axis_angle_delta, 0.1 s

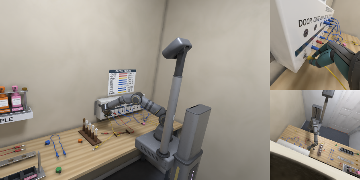R 639 136 106, 56 2 -83, 4 -100 0, 2, tips 13 29 104, 13 50 106, 6 38 53. Base. Camera -511 926 777, 69 -68 -26, -68 -73 11

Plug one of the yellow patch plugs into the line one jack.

position: 0.1 0.0 0.0; rotation: 0.16 -0.62 0.76 0.2; gripper: 0.0; thumb: 0.0 -0.1 0.0; index: 0.0 -0.1 0.0; middle: 0.0 0.0 0.0
base: 0.0 0.0 0.0
